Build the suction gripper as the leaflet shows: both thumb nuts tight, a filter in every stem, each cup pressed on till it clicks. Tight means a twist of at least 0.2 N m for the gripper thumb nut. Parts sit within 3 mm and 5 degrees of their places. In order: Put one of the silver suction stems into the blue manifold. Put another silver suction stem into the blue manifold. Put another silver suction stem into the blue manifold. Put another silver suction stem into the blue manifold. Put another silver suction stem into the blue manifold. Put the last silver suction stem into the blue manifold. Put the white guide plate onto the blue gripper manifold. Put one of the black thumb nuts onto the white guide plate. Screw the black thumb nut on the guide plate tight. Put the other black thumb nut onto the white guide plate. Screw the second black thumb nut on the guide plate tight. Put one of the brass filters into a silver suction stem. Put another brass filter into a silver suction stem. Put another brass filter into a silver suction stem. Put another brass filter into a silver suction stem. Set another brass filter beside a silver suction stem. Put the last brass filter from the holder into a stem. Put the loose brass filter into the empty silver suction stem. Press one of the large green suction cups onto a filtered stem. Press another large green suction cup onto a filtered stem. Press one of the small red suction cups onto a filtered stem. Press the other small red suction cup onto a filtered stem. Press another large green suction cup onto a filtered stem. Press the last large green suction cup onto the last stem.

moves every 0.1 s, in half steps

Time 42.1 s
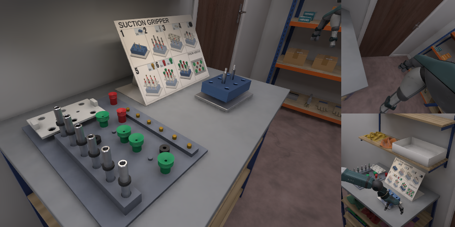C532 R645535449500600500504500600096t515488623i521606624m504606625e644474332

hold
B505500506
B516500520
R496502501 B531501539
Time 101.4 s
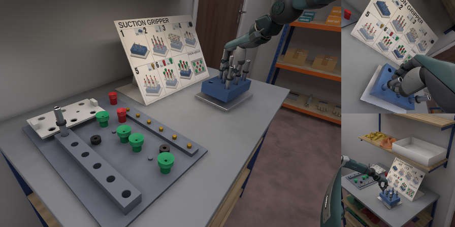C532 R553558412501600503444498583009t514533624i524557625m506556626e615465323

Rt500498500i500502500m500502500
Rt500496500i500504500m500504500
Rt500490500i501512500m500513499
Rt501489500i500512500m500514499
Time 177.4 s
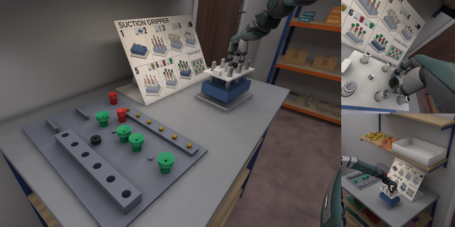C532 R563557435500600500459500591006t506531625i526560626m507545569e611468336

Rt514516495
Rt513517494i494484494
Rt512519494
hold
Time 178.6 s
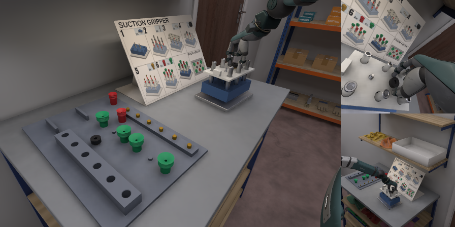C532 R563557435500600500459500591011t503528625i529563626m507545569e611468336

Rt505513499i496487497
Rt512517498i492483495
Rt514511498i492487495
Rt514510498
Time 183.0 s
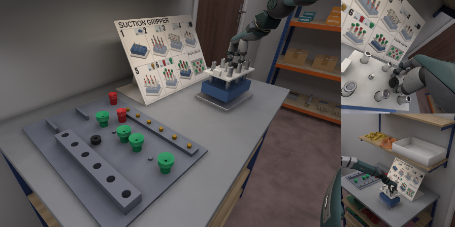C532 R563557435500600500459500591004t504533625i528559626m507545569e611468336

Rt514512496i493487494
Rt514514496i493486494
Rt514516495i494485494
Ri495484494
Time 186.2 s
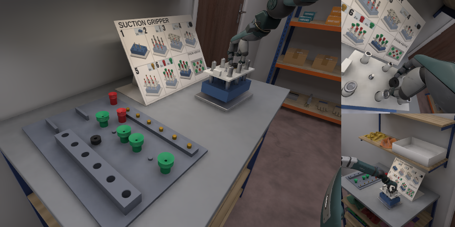C532 R563557435500600500459500591016t511525624i521567625m507545569e611468336

Rt490508500i510493500
Rt500511500i502490499
Rt509514498i494485496
Rt512516497i491483494
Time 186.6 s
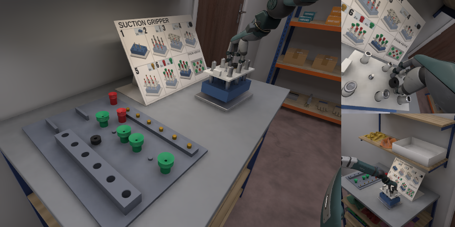C532 R563557435500600500459500591003t502534625i530559625m507545569e611468336

Rt514511499i493487496
Rt514510499
Ri494487495
R500502500t512512497
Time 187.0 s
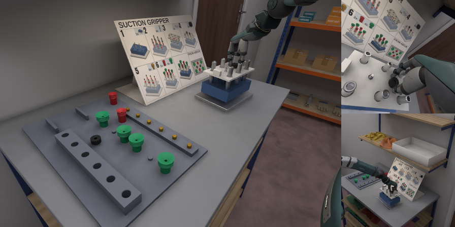C532 R563557435500600500459500591005t506532625i528560626m507545569e611468336

Ri494486494
Rt511514496
Ri495486494
Rt511515496
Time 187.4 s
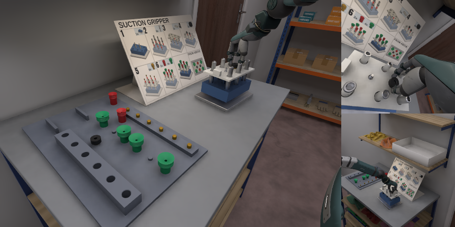C532 R563557435500600500459500591008t508530625i525561626m507545569e611468336

hold
Rt505515496i498486495
Rt499506498i500495498
Rt496498499i503503499
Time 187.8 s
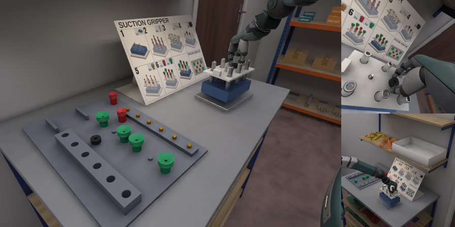C532 R563557435500600500459500591009t509530625i524562626m507545569e611468336

Rt497497499
Rt501496500i499504500
Rt506496500i494504500
Rt509497500i491503500
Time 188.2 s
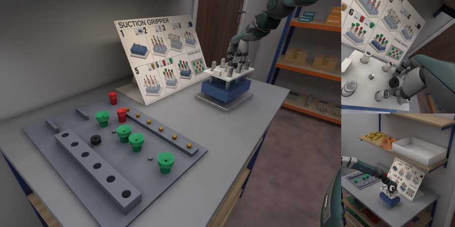C532 R563557435500600500459500591015t509526624i523566625m507545569e611468336

Rt499500500i501500500
Rt499501500i499500500m500500502
Rt502501500i497501500m500499505
Rt505500500i494502500
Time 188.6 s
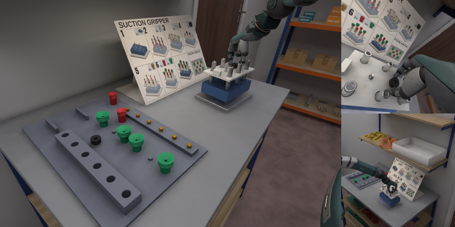C532 R563557435500600500459500591015t511525624i520567625m507544571e611468336

Rt504507500i496499500
Rt501506500i498497500
Rt500501500
Ri500496500
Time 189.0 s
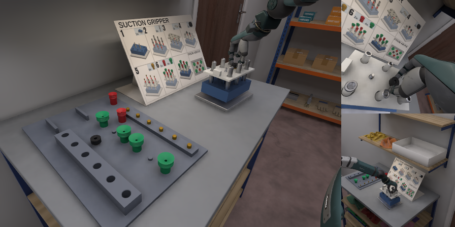C532 R563557435500600500459500591013t515526625i515565625m507544574e611468336

Ri500496500
Ri500496500
Rt501507499i500497499
Rt501513497i501492497m500500497
Rt502519495i502486495
Rm500500497
Rm500500497
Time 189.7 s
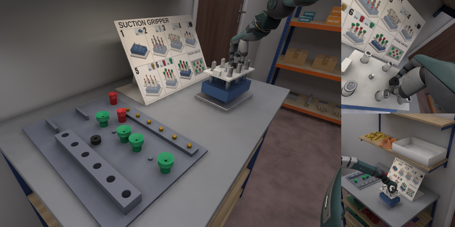C532 R563557435500600500459500591010t515528624i515563625m507544571e611468336

Ri502486496m500500497
Rm500500497
Rm500500497
hold
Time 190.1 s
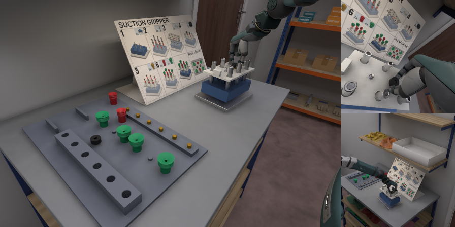C532 R563557435500600500459500591010t515528625i515563625m507544567e611468336

Rt501517495m500500497
hold
Rm500500497
hold
hold
Rm500501499
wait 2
Rt501513497i502488497m500500501
Rt500499500i500501500m500499502
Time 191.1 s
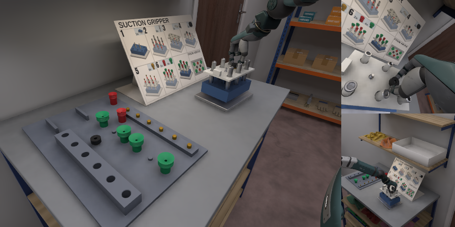C532 R563557435500600500459500591011t515528625i515563625m507545563e611468336

Rt499495500i500505500m500499503
Rt495497500i505504500m500500503
Rt489501500i511500500m500500503
Rt485505500i514495500
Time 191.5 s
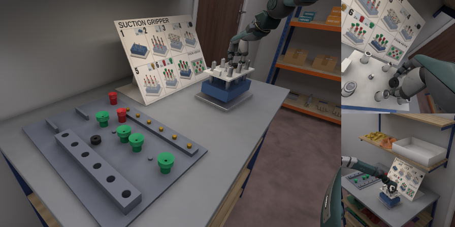C532 R563557435500600500459500591015t507525625i523566625m507544567e611468336

Rt488507500i512493500m500500502
Rt496509500i504491499
Rt506513499i496487497
Rt512516498i491484495m500500501
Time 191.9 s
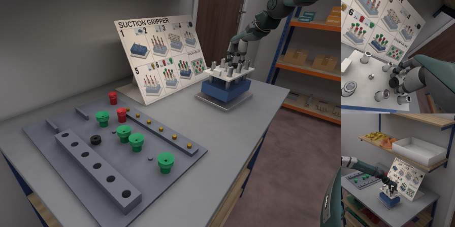C532 R563557435500600500459500591001t501534625i530558625m507544568e611468336

Rt514510499i492487496
Rt514509499
Rt514510498i494488495m500500501
Rt514512497i494487494
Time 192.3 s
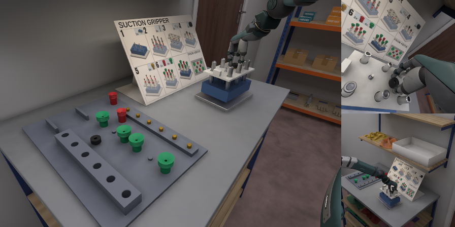C532 R563557435500600500459500591005t504532625i526559626m507544569e611468336

Rt514513496i494487494
Rt514514495i494486493
hold
Rt513517495i496485494
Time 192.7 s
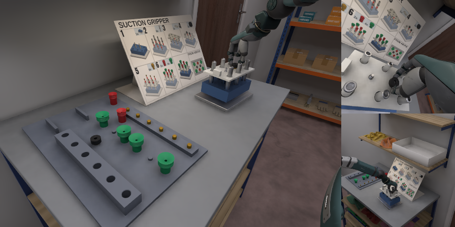C532 R563557435500600500459500591010t510529625i520562625m507544570e611468336

Rt511518494
Rt504500500i496501500
Rt503497500i498503500
Rt502496500i499505500
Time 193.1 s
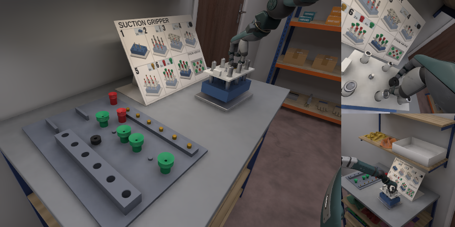C532 R563557435500600500459500591014t514526625i515565625m507544570e611468336

Rt499497500i503503500
Rt492500500i508500500
Rt486504500i512496500
Rt486507499i513493499
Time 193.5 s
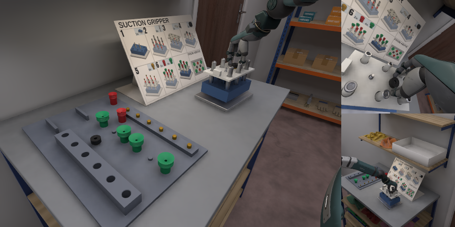C532 R563557435500600500459500591014t504526625i526565626m507544570e611468336

Rt492509499i507492499
Rt502512499i499489498
Rt511515499i493485496
Rt513515498i492484495
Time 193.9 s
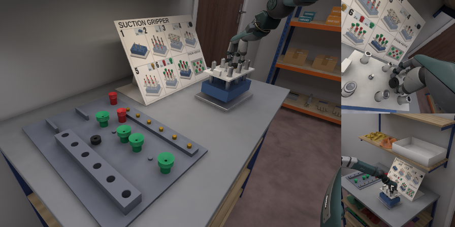C532 R563557435500600500459500591002t501535625i529558625m507544570e611468336

Rt514509499i493487495
Rt514510499
Rt514510498i493487495
Rt514512497i493487494
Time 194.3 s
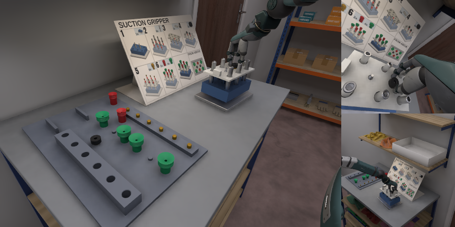C532 R563557435500600500459500591004t504533625i526560626m507544570e611468336

Rt515512496i493486494
Rt515514495i494486493
Ri495485494
hold
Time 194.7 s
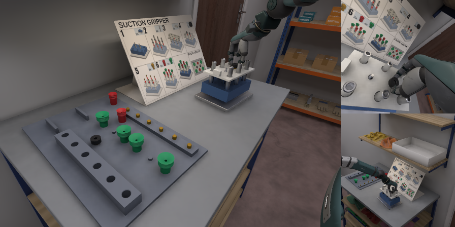C532 R563557435500600500459500591009t510529625i518563625m507544570e611468336

Rt511517494
Rt504498500i499502500
Rt502495500i499505500
Rt500496500i501504500
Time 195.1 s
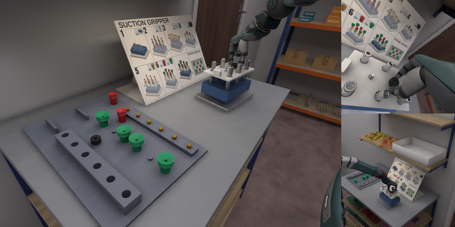C532 R563557435500600500459500591013t514526625i516565625m507544570e611468336

Rt495498500i506502500
Rt488502500i511498500
Rt485506500i513494500
Rt490508500i510492500
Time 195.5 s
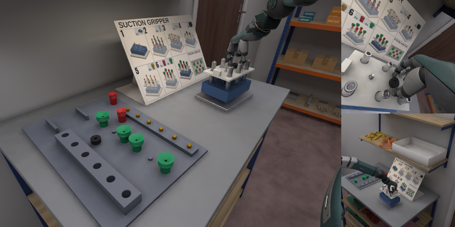C532 R563557435500600500459500591012t501527625i528564626m507544570e611468336

Rt499510499i503490498
Rt508514499i495487497
Rt512516498i491484495
Rt514510499i493487496
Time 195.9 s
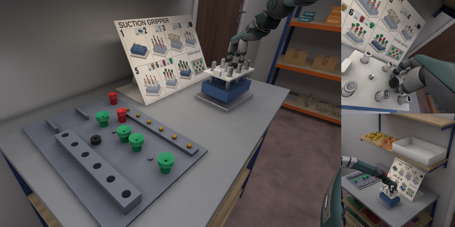C532 R563557435500600500459500591002t502535625i528558626m507544570e611468336

Ri494488495
Rt514510498i494488495
Rt513512497i492487494
Rt513513496
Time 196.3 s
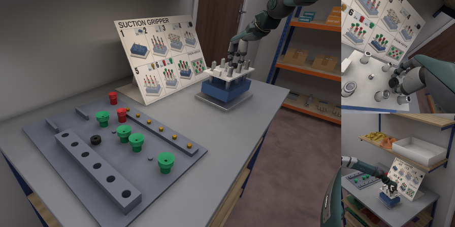C532 R563557435500600500459500591006t507531625i524560626m507544570e611468336

Rt513514495i494486493
Rt512516494i495485493
Rt511517494
Ri498484494
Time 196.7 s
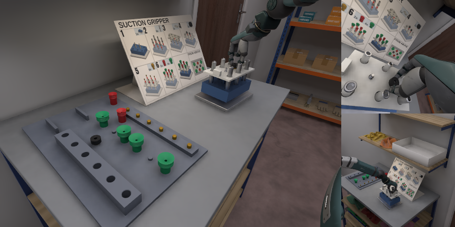C532 R563557435500600500459500591010t514529625i517563625m507544570e611468336

Rt502499500i498501500
Rt500496500i499504500
Rt500495500i500505500
Rt496497500i503503500
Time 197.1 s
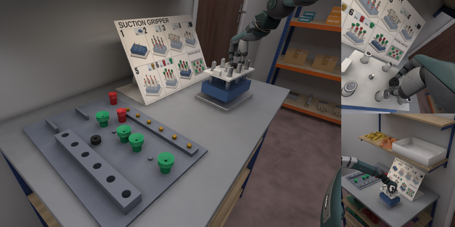C532 R563557435500600500459500591016t515525625i516567625m507544570e611468336

Rt490501500i509500500
Rt485505500i513495500
Rt487508500i513493500
Rt494509499i506492499
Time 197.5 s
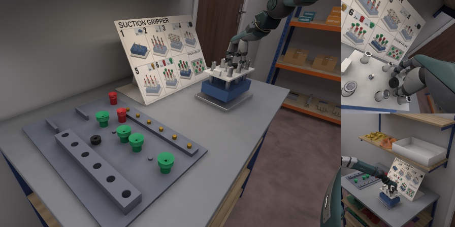C532 R563557435500600500459500591009t499529625i530562625m507544570e611468336

Rt505513499i498488498
Rt512516498i492484495
Rt515510499
hold
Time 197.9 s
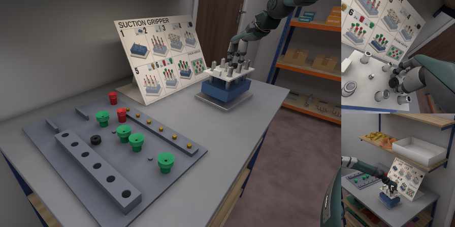C532 R563557435500600500459500591001t503535625i529557625m507544570e611468336

Rt513509498i493488495
Rt513510497
Rt513512496i492487494
Rt514513496i493487494
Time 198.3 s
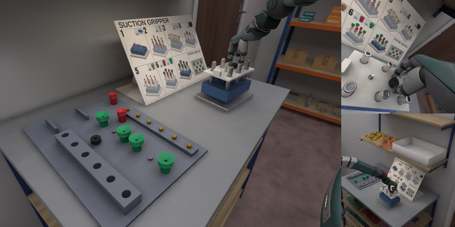C532 R563557435500600500459500591005t505532625i525559626m507544570e611468336

Rt514515495
Ri496485494
Rt511518494
Rt504500500i496501500
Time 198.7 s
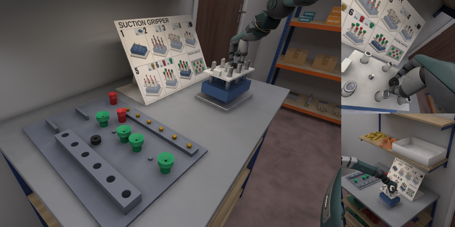C532 R563557435500600500459500591010t513528625i516562625m507544570e611468336

Rt502498500i498503500
Rt501496500i499505500
Rt499497499i502504499
Rt493499499i507501499
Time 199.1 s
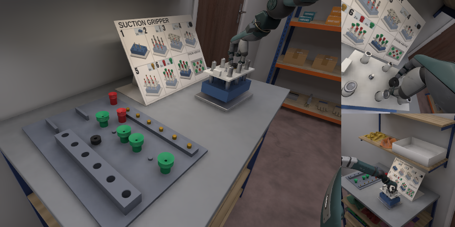C532 R563557435500600500459500591016t514524625i516567625m507544570e611468336

Rt487503500i512497500
Rt486507500i514493500
Rt491508500i509492500
Rt501511500i501490499
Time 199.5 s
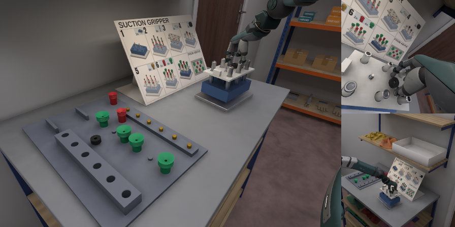C532 R563557435500600500459500591007t499531625i531560625m507544570e611468336

Rt509515499i493486497
Rt513516498i491484495
Rt514510499i493488496
Rt514509498i494488495
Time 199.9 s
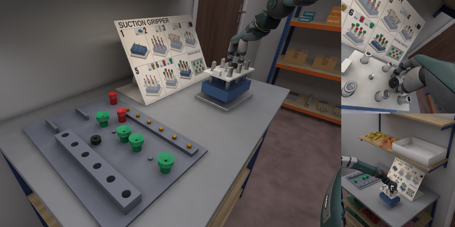C532 R563557435500600500459500591002t503534625i527558626m507544570e611468336

Rt514510497i494488494
Rt514512497i494487494
Rt514513496i494487494
Rt514514495i495486494
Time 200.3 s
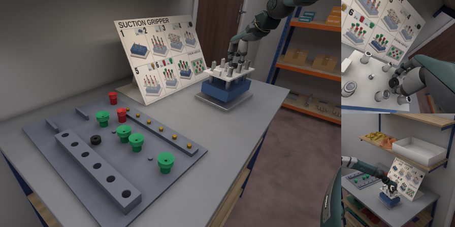C532 R563557435500600500459500591007t507530625i523561626m507544570e611468336

Rt513516495i495485494
Rt513517495i496485494
hold
Rt506499500i497502500
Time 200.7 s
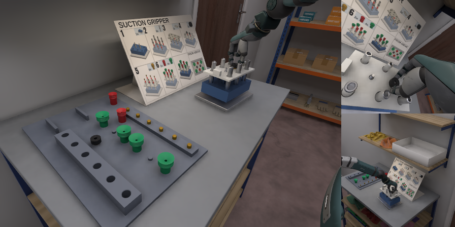C532 R563557435500600500459500591010t510528625i517562625m507544570e611468336

Rt505496500i499505500
Rt503496500
Rt496498500i504503500
Rt489501500i510499500
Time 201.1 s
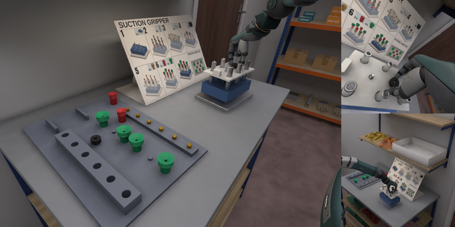C532 R563557435500600500459500591016t512525625i518567625m507544570e611468336

Rt486505500i514495500
Rt488507500i512493500
Rt496510500i504491499
Rt507514499i496487497
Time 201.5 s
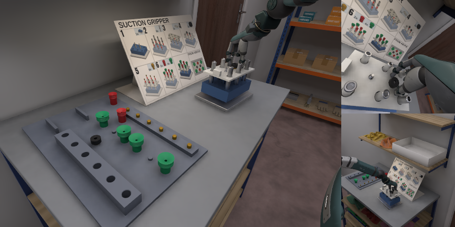C532 R563557435500600500459500591004t499532625i530559625m507544570e611468336

Rt513517498i492484495
Rt514510499i492487496
Rt514509498i493488495
hold
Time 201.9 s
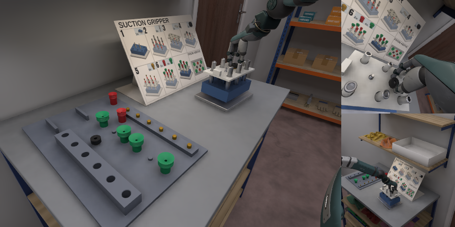C532 R563557435500600500459500591002t503535625i527558626m507544570e611468336

Rt514510497i494488494
Rt515511497i493488494
Rt516512496
Ri494487494
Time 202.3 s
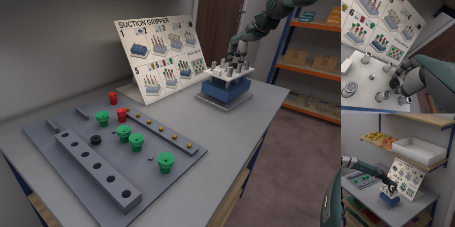C532 R562557435500600500459500591005t503532624i522560625m507544570e611468336

Rt517514496
R506498500500502500500t517515496i497486495
Rt512497501i496503500
Rt511495501i496505500
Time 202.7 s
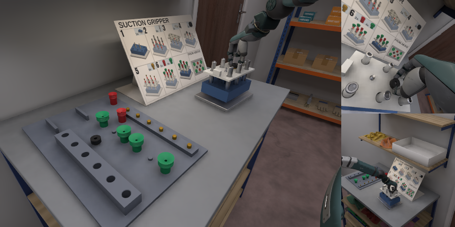C532 R562557435500600500459500591011t507528624i517563625m507544570e611468336

Rt510494501i497506500
Rt502497500i502503500
Rt493500500i508500500
Rt487504500i513496500
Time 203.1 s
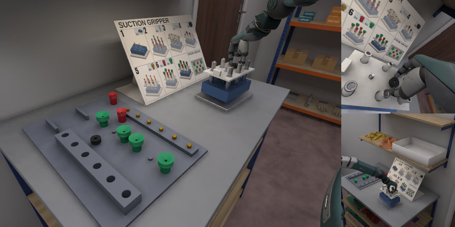C532 R563557435500600500459500591016t510524625i521567625m507544570e611468336

Rt486507500i513493500
Rt492509500i507492500
Rt502512499i499489498
Rt511516498i493485495
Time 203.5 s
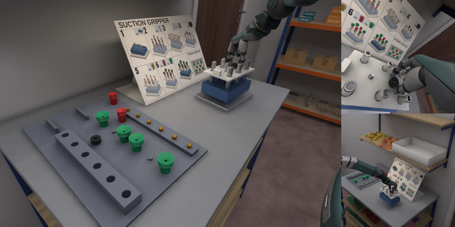C532 R563557435500600500460500591002t501535625i530559625m507544570e611468336

Rt513515497i491483494
Rt514509499i493487495
Ri493487495
Rt514509498
Rt515511497i493487494
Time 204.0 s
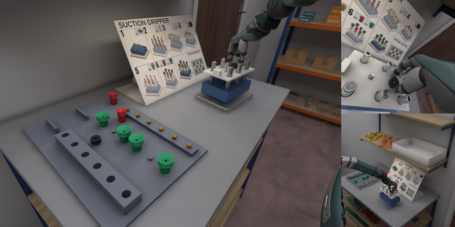C532 R563557435500600500459500591002t502534624i527559626m507544570e611468336

Rt516512496
Ri494486494
Rt517513496i495486494
Ri495485494
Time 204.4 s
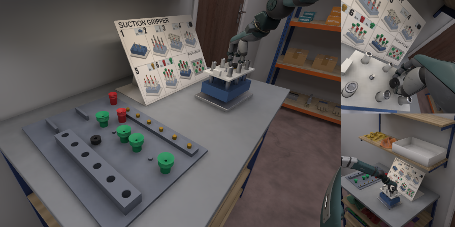C532 R562557435500600500459500591005t503532624i522560625m507544570e611468336

R504498501i497485494
Rt512510498i498489496
Rt512500500i499499499
Rt511493501i498506500
